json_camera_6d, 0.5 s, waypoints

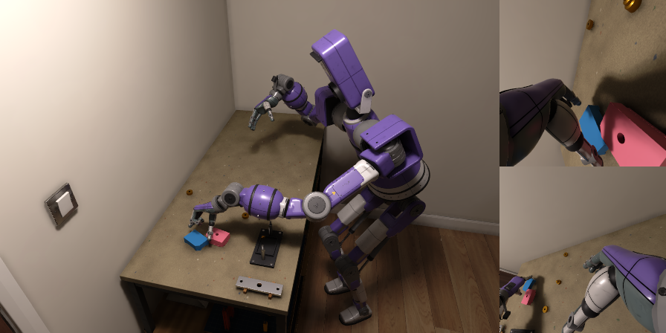R 52 -199 1565, -8 90 -42, -82 19 55, 96, tips 15 -12 123, 21 106 124, 4 106 125, -13 107 122. L -192 245 1317, -34 93 13, 73 35 -58, 68, tips 15 11 123, 15 -100 125, 6 -43 74, -10 -40 66. Base. Camera 975, -5 -83 -56
{"right": {"position": [0.052, -0.199, 1.565], "rotation": [-0.574, -0.388, -0.721, -0.815, 0.189, 0.547], "gripper": 0.096, "thumb": [0.015, -0.012, 0.123], "index": [0.021, 0.106, 0.124], "middle": [0.004, 0.106, 0.125], "ring": [-0.013, 0.107, 0.122]}, "left": {"position": [-0.192, 0.245, 1.317], "rotation": [0.588, 0.104, 0.802, 0.734, 0.347, -0.584], "gripper": 0.068, "thumb": [0.015, 0.011, 0.123], "index": [0.015, -0.100, 0.125], "middle": [0.006, -0.043, 0.074], "ring": [-0.010, -0.040, 0.066]}, "base": [0.000, 0.000, 0.000]}

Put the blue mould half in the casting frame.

{"right": {"position": [0.052, -0.199, 1.565], "rotation": [-0.574, -0.388, -0.721, -0.815, 0.189, 0.547], "gripper": 0.096, "thumb": [0.015, -0.012, 0.123], "index": [0.021, 0.106, 0.124], "middle": [0.004, 0.106, 0.125], "ring": [-0.013, 0.107, 0.122]}, "left": {"position": [-0.203, 0.277, 1.322], "rotation": [0.587, 0.106, 0.803, 0.734, 0.348, -0.583], "gripper": 0.068, "thumb": [0.015, 0.011, 0.124], "index": [0.016, -0.104, 0.124], "middle": [0.006, -0.043, 0.074], "ring": [-0.010, -0.040, 0.066]}, "base": [0.000, 0.000, 0.000]}
